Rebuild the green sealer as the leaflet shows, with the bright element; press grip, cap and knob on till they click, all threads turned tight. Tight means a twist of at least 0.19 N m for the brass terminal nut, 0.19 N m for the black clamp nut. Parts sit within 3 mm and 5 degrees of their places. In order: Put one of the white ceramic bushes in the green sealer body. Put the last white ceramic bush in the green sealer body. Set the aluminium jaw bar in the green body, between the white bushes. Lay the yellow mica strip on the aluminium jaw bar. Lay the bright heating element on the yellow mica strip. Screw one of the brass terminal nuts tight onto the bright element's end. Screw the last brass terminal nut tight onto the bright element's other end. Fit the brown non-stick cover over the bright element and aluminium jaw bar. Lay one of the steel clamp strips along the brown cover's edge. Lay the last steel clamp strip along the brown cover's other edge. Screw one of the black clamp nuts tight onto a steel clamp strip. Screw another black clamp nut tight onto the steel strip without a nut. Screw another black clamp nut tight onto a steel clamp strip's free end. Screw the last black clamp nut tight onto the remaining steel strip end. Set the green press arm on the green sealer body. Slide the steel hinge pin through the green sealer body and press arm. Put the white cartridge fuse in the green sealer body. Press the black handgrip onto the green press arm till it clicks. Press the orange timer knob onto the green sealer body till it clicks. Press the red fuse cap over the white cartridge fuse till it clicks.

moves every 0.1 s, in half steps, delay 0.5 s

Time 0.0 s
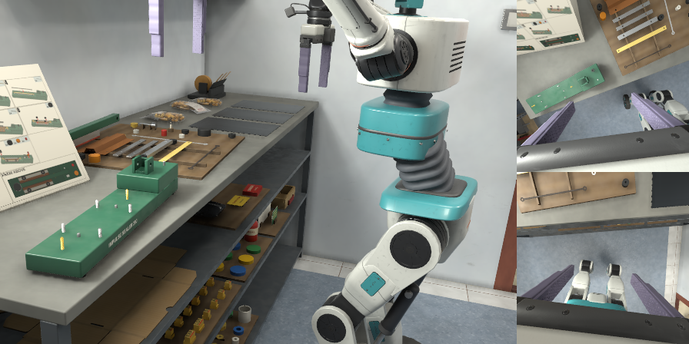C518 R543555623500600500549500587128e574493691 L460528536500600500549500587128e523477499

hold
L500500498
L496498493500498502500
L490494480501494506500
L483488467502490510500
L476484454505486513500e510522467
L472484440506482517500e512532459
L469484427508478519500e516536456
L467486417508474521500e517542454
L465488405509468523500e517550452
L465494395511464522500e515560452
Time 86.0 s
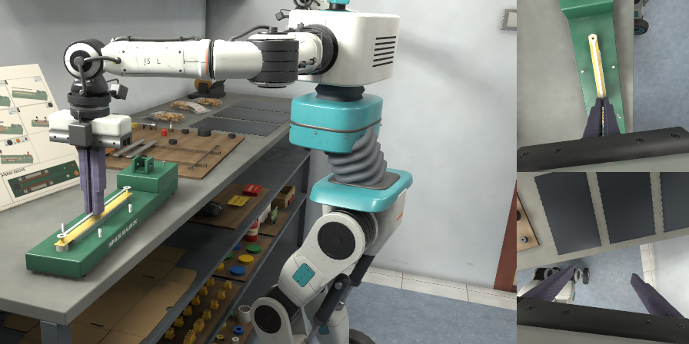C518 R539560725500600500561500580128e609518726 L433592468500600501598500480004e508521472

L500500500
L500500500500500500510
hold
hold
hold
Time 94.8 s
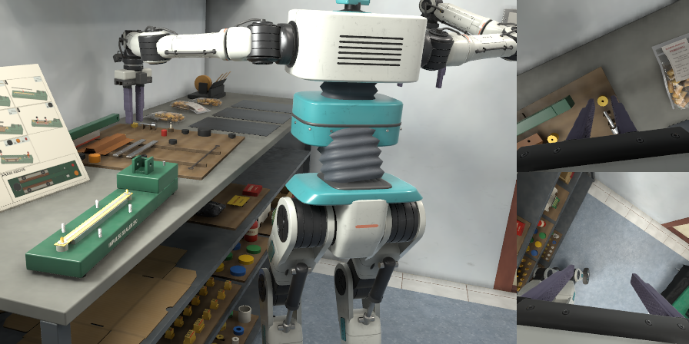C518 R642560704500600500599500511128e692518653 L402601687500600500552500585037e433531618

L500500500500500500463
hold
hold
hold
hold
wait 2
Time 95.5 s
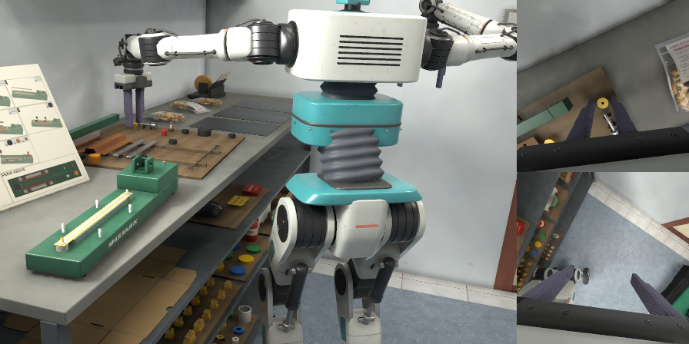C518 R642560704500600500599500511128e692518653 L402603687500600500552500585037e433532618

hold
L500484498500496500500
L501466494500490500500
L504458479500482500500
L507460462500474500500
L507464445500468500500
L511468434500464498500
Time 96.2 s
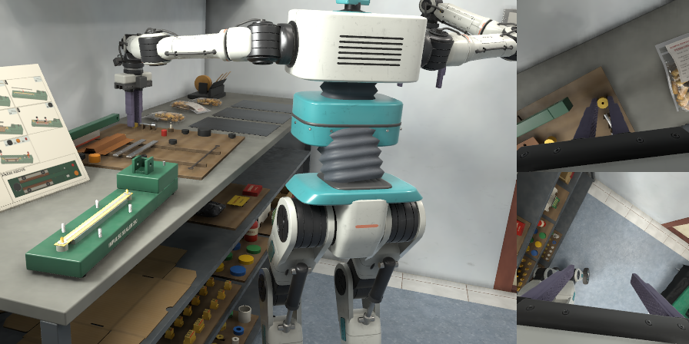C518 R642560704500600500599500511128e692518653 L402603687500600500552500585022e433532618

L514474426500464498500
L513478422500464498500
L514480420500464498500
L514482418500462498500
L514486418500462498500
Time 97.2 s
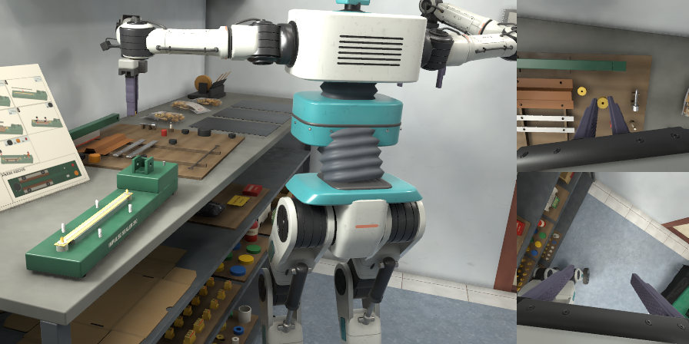C518 R642560704500600500599500511128e692518653 L407587658499600501500499600022e428525585

L510502439498466498500
L509506453500470498500
L506508470500476500500
L503508483500484500500
L501504494500492500500
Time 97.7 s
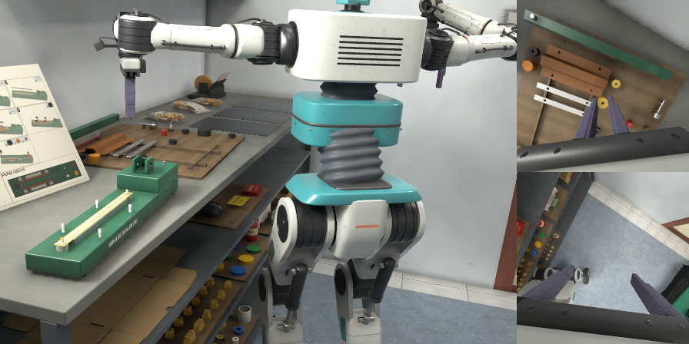C518 R642560704500600500599500511128e692518653 L410585636499600501466499594022e432520564

hold
hold
B500500501
B500500508
B500500520
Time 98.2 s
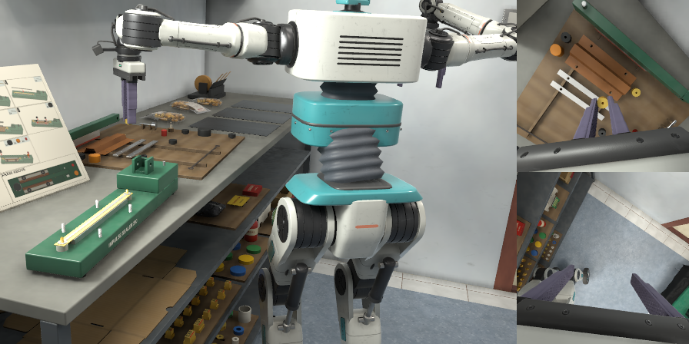C518 R642560704500600500599500511128e692518653 L412587625500600500443500582022e437517554

L498500498 B500500535
R498500500 L497500496 B500500548
B500500559
R498500502 B500500566
L502500498 B500500571
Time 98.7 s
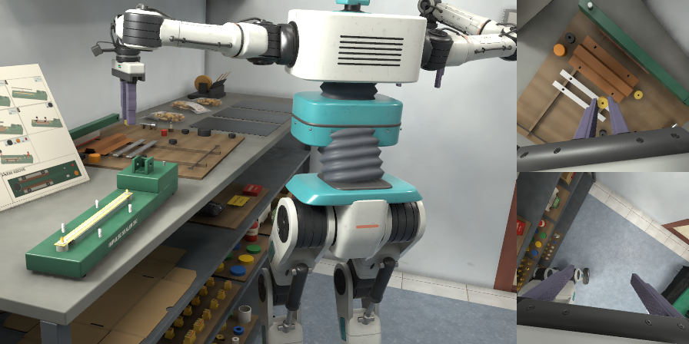C518 R641560706500600500599500513128e691518655 L412587622500600500441500581022e438517552

B500500572
B500500571
L500500500 B500500566
B500500558
B500500547
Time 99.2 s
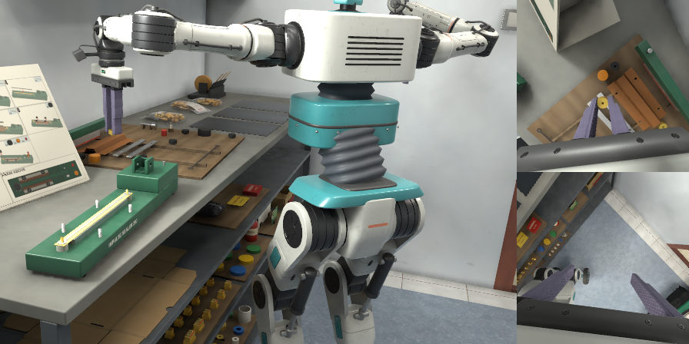C518 R615560719500600500594500533128e677518677 L409587589500600500426499567022e448517529

L500500502 B500500535
R502500500 L498500502 B500500521
L498500502498500498500
R502500500 L498498502
R502500500
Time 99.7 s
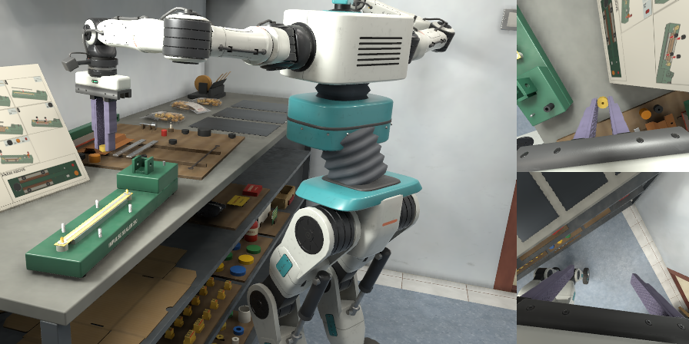C518 R583560727500600500583500555128e652518703 L415587550500600501411499547022e469517500

hold
hold
hold
L503482495500494500500
L506462489500486498500
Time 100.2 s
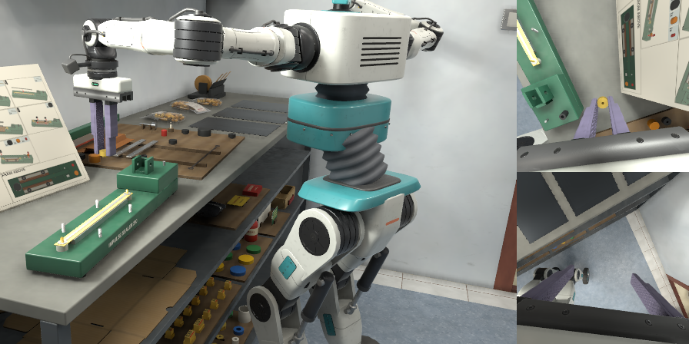C518 R576560728500600500580500559128e644518709 L417587543500600499409501542022e475517494

L513454475500478498500
L521458461498472500500
L528466447498468500500
L532472438500464500500
L536482434500462500500e562496475
L537490431500464500500
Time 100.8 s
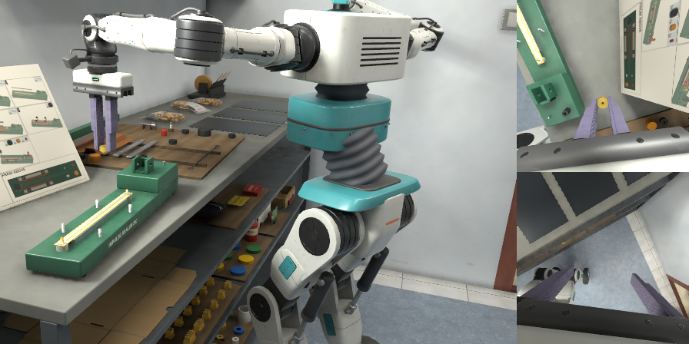C518 R576560727500600500580500559128e645518708 L418583541501600499407501537022e475517494

L537498429500464498500
L537506429500462498500
L535514432500462500500
L534522436500464500500e557504490
L530530445498466500500e546506495
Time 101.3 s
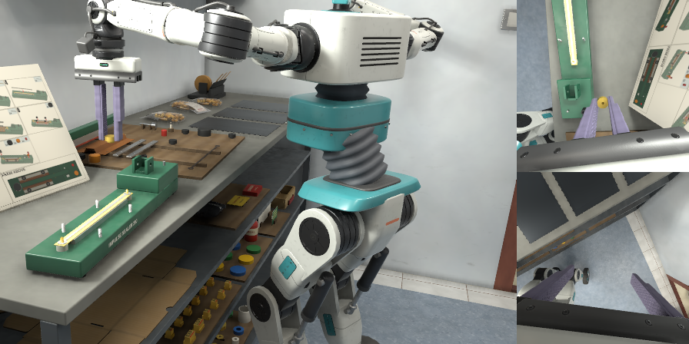C518 R576560727500600500580500559128e645518708 L426574527500600499400500507022e489514488

L523538454498470500500e538506496
L516542468498476500500e526508497
L509540482500484500500
L502530491500492500500
L502516498500496500500
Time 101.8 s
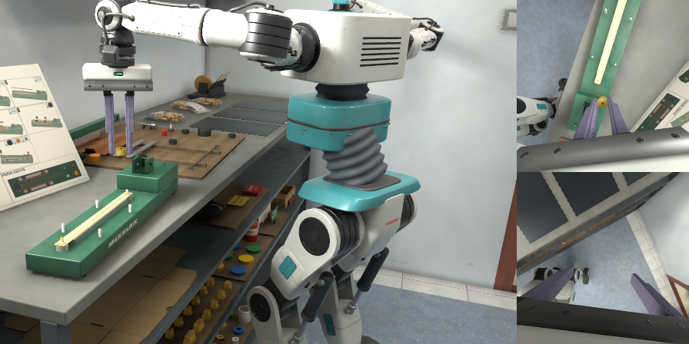C518 R576560727500600500580500559128e645518708 L436577508501600500404501472022e506513484

L500506500
hold
hold
L500500500
hold
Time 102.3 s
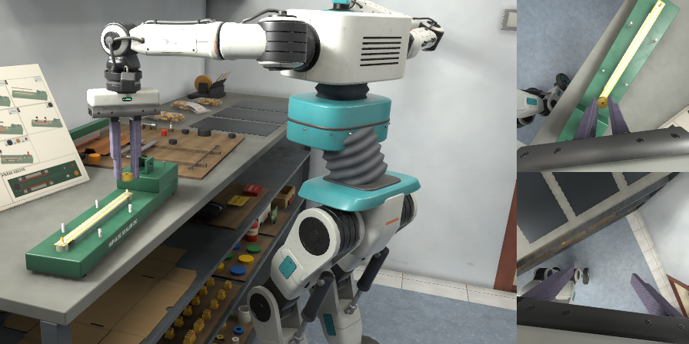C518 R576560727500600500580500559128e645518708 L439587501501600500411501454022e512515484

L500504502
L500508502
L498510502
L500510502
L500510500
L500510500
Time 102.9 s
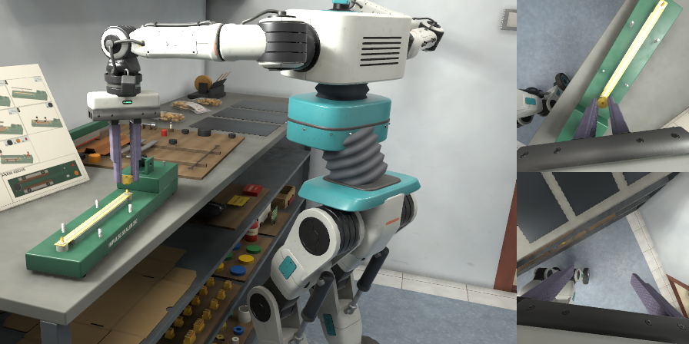C518 R576560727500600500580500559128e645518708 L439588501501600500412501453022e512515484

L500510500
L500510500
L500510500
hold
hold
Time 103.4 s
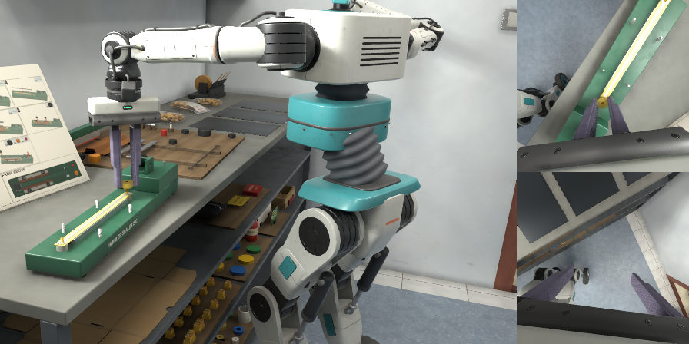C518 R576560727500600500580500559128e645518708 L439591501501600499412501453022e511516483

hold
L500502500500544500500
L500502500500590500500e502506500
L500502500500608500500
L500502500502610500500e502506500
L500502500502610500500
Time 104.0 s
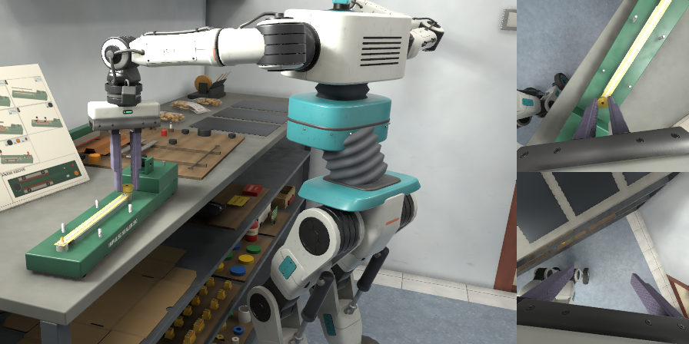C518 R576560727500600500580500559128e645518708 L439592501501600499412501453022e511516483

L500502500500608500500e500506500
L500502500500608500500
L500502500500608498500e498506500
Re500498500 L500502500500608498500
L498502500502608498500e496508499
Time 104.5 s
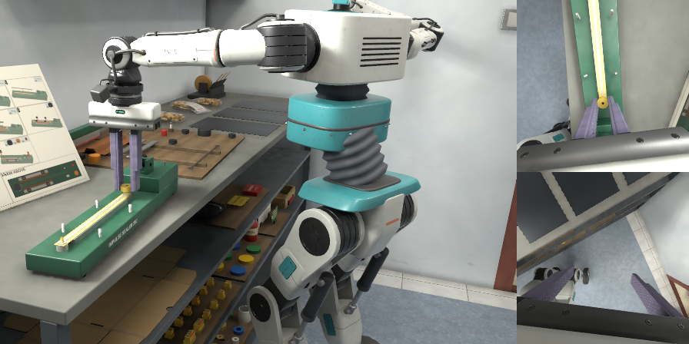C518 R576560727500600500580500559128e645518708 L440593501500600499403501525022e512517483

L498502500502608498500
L498502500500608500500
L498502500500608500500e502506500
L498502500502608500500
L498502500502608500500
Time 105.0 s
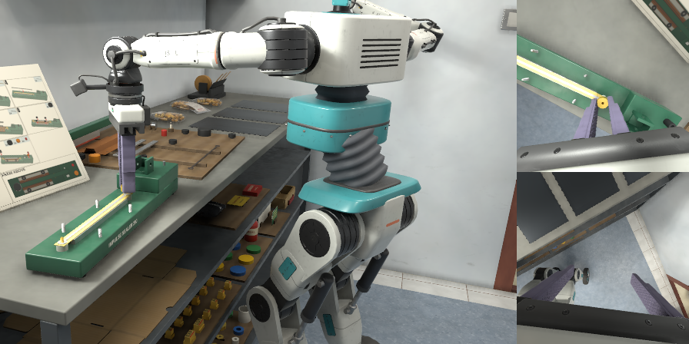C518 R576560727500600500580500560128e644518708 L440593501500600499470501596022e512518483

L498502500502608500500e500502500
L498502502502608500500
L498502502502606500500e500504500
L498502502502608498500
L498502502500608498500e496504501
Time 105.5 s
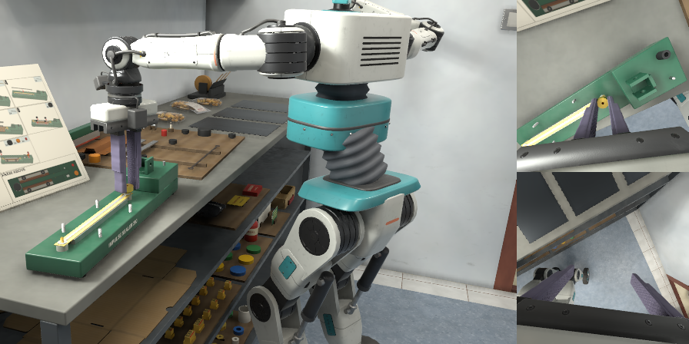C518 R576560727500600500580500559128e645518708 L440593501501600499566500575022e512519483

Re500498500 L498502502502608500500
L500502502502608500500e500504500
L500502502502608500500
L500502502502608498500e498508498
Re502498500 L500502502502608498500
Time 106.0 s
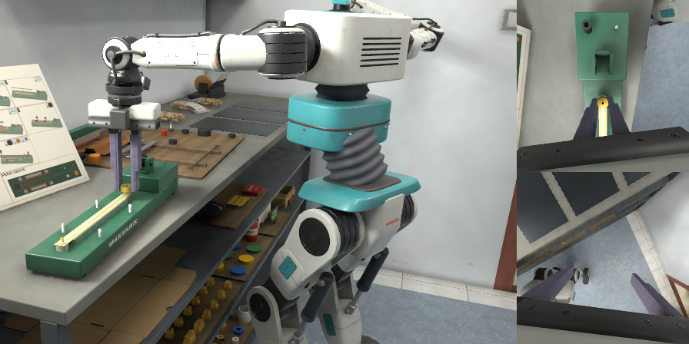C518 R576560727500600500580500560128e645518708 L440593501500600499599499483022e512519483

L500502502502600500511
L500502502500562500500
hold
L500502500502504500500
L500500500
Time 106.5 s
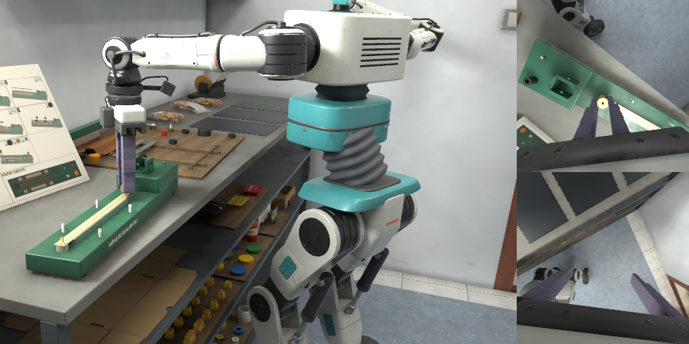C518 R576560728500600500580500559128e645517708 L439593501500600499537499407022e512520483

hold
hold
L500500500
hold
hold
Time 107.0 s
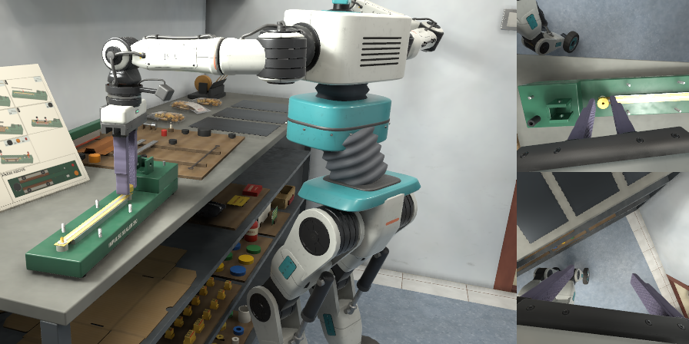C518 R576560727500600500580500559128e645518708 L439593501500600500490500401033e512521483

L500500500500492500500
L500498500498478500500
L500498500498444500500
L500500500500410500500
L500500500500394500500
L500500498500392500500e500500500
L500500500500392500500
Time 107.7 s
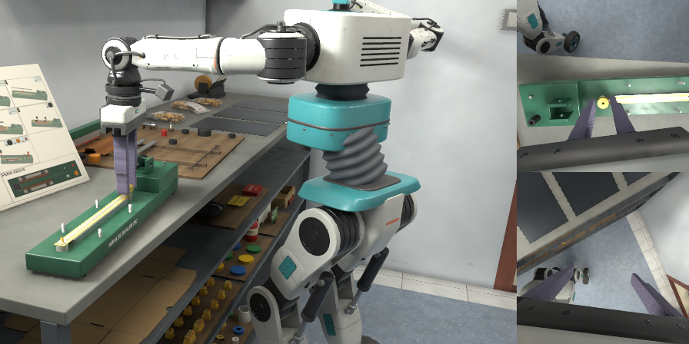C518 R576560727500600500580500559128e645518708 L439593501500600500492500400033e512521483

L500500500498392500500e502498500
L500500500498392500500
L500500500500392500500e502498500
L502500500500392500500
L502500500498392500500e502500500
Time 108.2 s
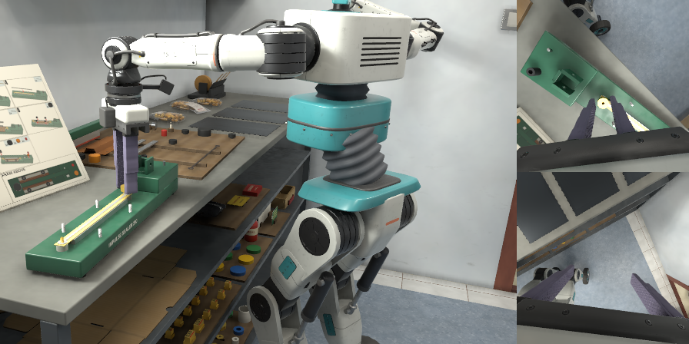C518 R576560727500600500580500559128e645518708 L439593501501600500565499424033e512520483

L500500500498392500500
L500500500500392500500e500500500
L500500500500392500500
L500500500500392500500e502498500
L500500500498392500500
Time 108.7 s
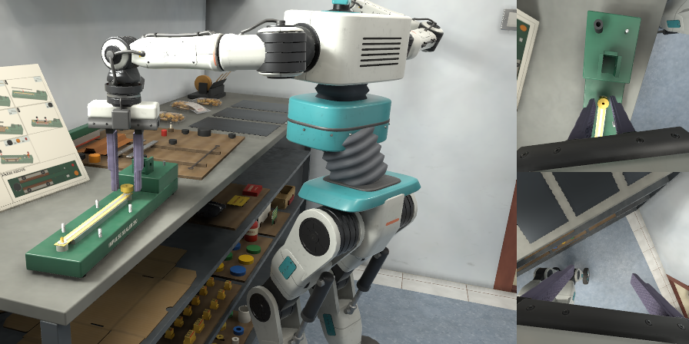C518 R576560727500600500580500559128e644518709 L439593501501600500599499517033e512519483

L500500500498392500500e502498500
L500500502500392502500
L500500502500392502500e502504500
L500500500500392500500
L498502500500392500500
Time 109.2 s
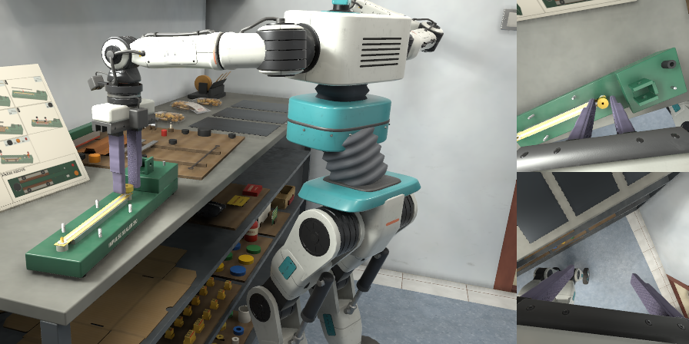C518 R576560727500600500580500559128e644518709 L440593501501600500537500593033e512518483

L500500500500392500500e498498500
L500498500500392500500
L500500500498392502500
L500500500498392500500e500498500
L500500500500392500500
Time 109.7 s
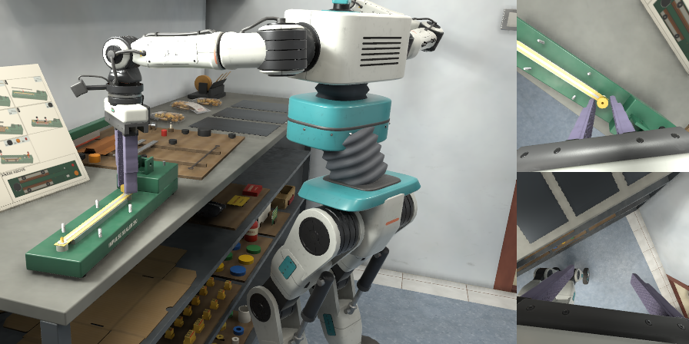C518 R576560727500600500580500559128e645518708 L440593501501600499440501580033e512518483

L498500500500392502500
L500500500498392500500e498498500
L500500500500398500467
L498500500500430502500
L500500498500468500500
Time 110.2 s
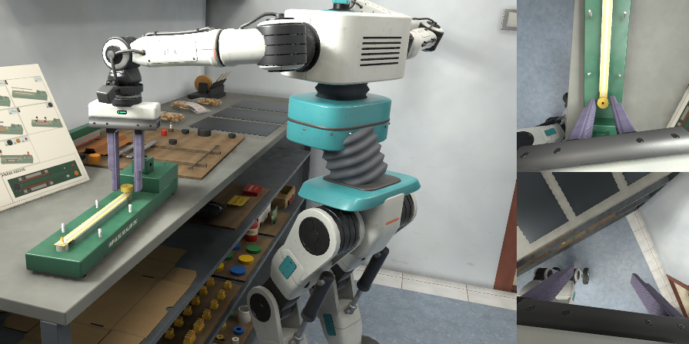C518 R576560727500600500580500559128e645518708 L440593501501600499400501490033e512516483

L500500500500490500500
hold
hold
hold
hold
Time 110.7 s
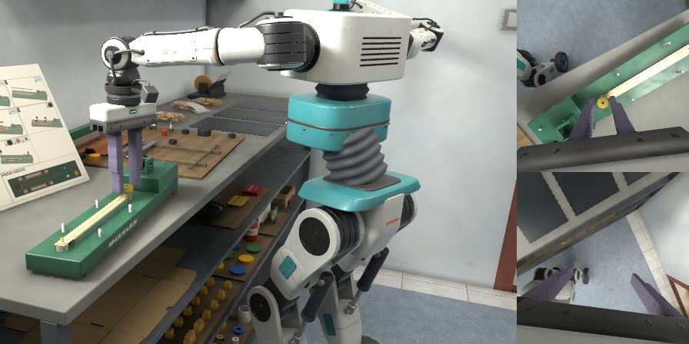C518 R576560727500600500580500559128e645518708 L439593501501600500446500416033e511516484

L500500500500546500500
L500500500500594500500e502504500
L500500500500610500500
L500500500500610500500e502506500
L500500500502610500500
L500500500502610498500e500510498
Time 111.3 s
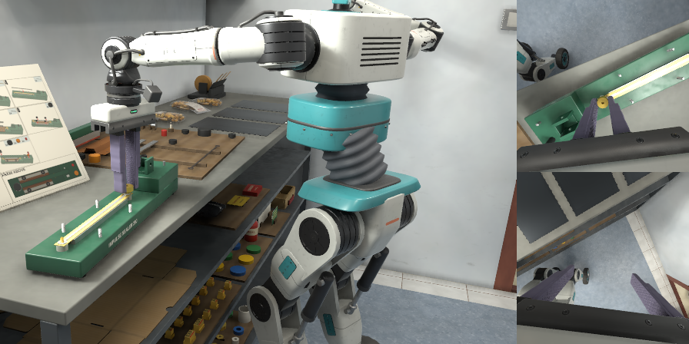C518 R576560727500600500580500559128e645518708 L439593501501600500446500416024e511515484

L500500500500610498500
L500500500500610498500
L500500500500610500500e502508500
L500500500500612500500
L500500500500612498500
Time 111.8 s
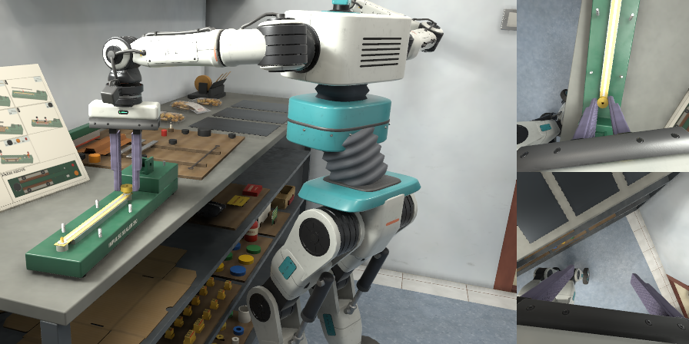C518 R576560727500600500580500559128e644518709 L440593501500600500400500503024e512516483

L498500500500610498500e498500500
Re500502500 L498500500500610500500
L498500500500612500500e500506500
L498500500502612500500
L498500500502610500500
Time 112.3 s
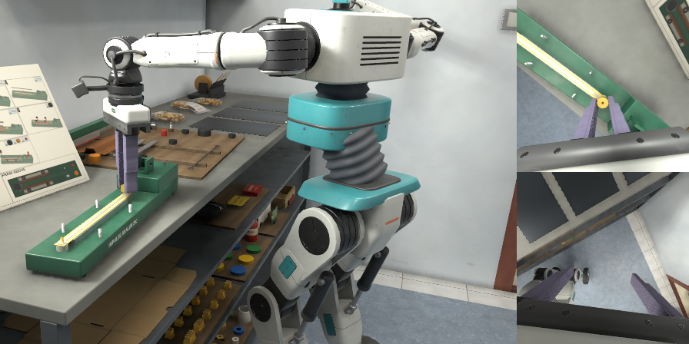C518 R576560727500600500580500559128e645518708 L440593501500600499452501588024e512518483

L498500500500610500500e498504500
Re504492497 L498500500500610500500
L498500502502610500500e498504500
Re502496500 L498500502502612500500
L498500502502612500500e500510500
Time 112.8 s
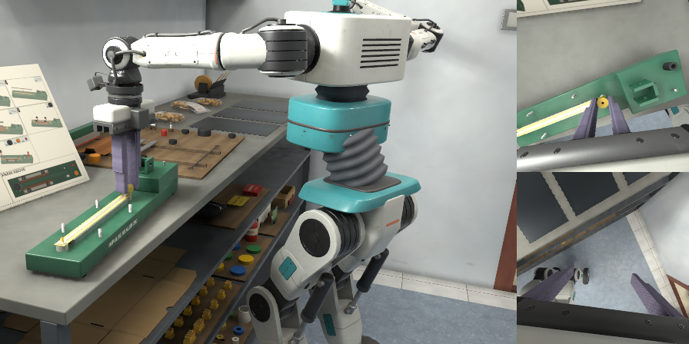C518 R576560727500600500580500560128e644519709 L440593501501600499552500585024e512518483

Re500496500 L498500502500610498500
L498500502500610498500e498512498
L500500502502612500500
L500500502502612500500
L500500502502610498500e500500500
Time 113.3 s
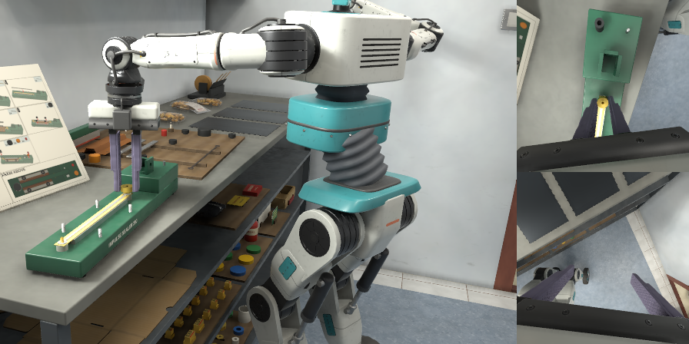C518 R576560727500600500580500559128e644518708 L440593501500600499600500497024e512518483

L500500502502610498500
L500498502502602500510e500506500
L500498502500564500509
L500498502500522500500
hold
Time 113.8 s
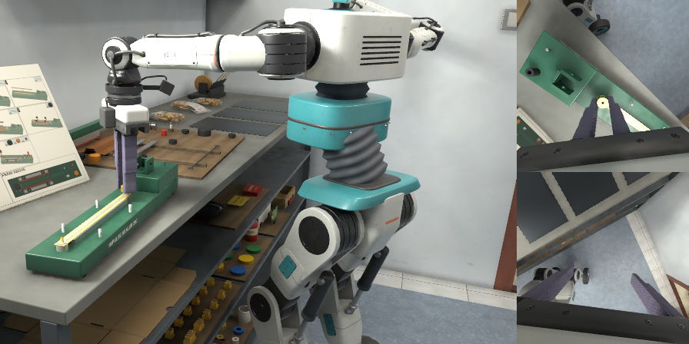C518 R576560727500600500580500559128e645517708 L439593501500600499548499412024e512519483

L500500500500500500500
hold
hold
hold
L500500498500454500500
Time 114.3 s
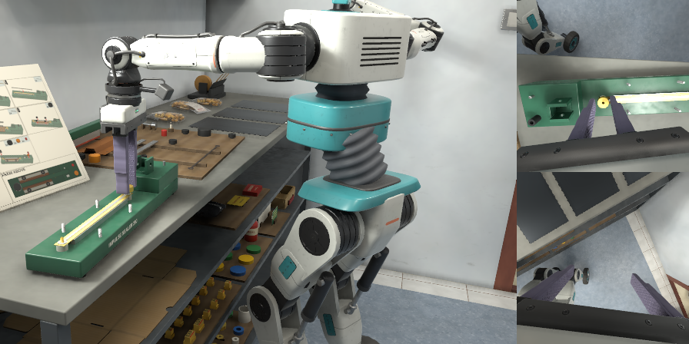C518 R576560727500600500580500559128e645518708 L439593501500600499490499401033e512520483

L500500498500408500500e500498500
L500500500500392500500
L500500500500390500500e502500500
L502500500498390500500
L502500500498390500500e502502500
L500498500500390500500
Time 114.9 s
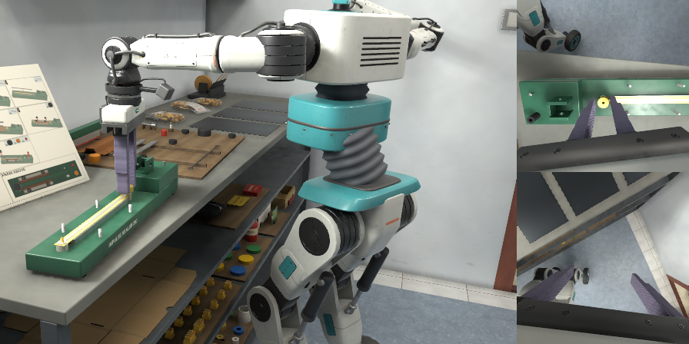C518 R576560727500600500580500559128e645518708 L439593501500600499503499400033e512520483

L500500500500390500500
L500500500498390500500e500498500
L500500500498392500500
L500500500500392500500e502498500
L502500500500390500500
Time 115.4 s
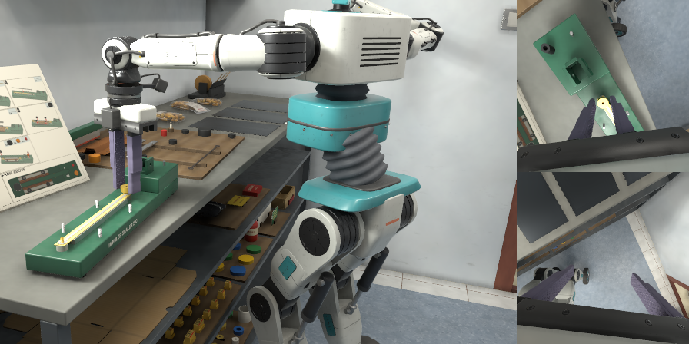C518 R576560727500600500580500559128e645518708 L439593501501600499588499452033e512520483

L502500500500390500500e500502500
L500500500498390500500
L500500500498390500500
L500500502500392500500e500500500
L500500502500392502500
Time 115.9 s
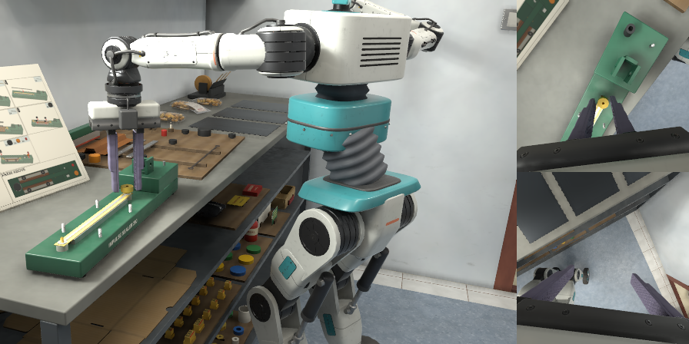C518 R576560727500600500580500559128e645518708 L439593501501600499586500551033e512519483

L500500500500390502500
L500500500500390500500e498498500
L498500500500390500500
L498500500498390500500e498498500
L500500500498390500500
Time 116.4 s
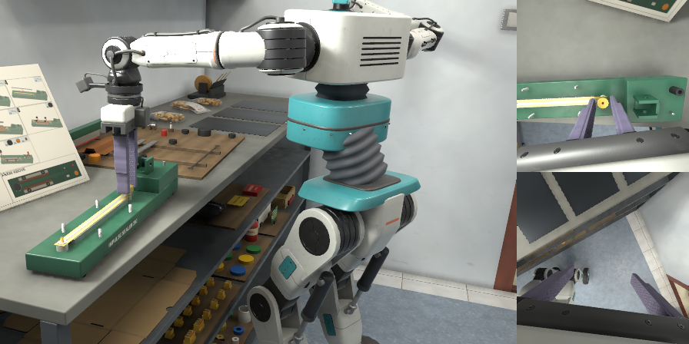C518 R576560727500600500580500559128e645518708 L440593501501600499500501600033e512518483

L500500500500392500500e500498500
L500500500500392502500
L500500500500390502500e502500500
L500500500500390500500
L500500500500390500500
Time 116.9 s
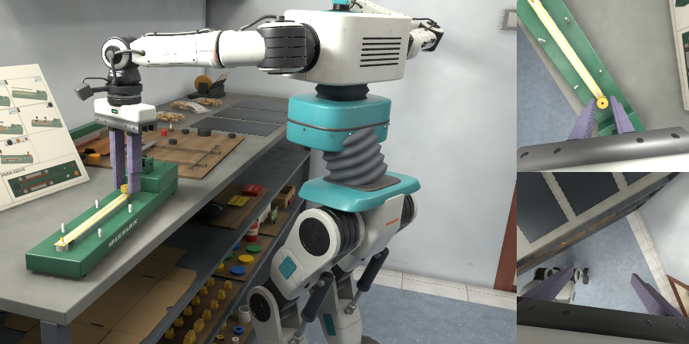C518 R576560727500600500580500560128e644518708 L439593501501600499414501551033e512517483

L500502500498398500467e500500500
L500500500498430500500
L500500500500468500500
L500500500500490502500
L500500500
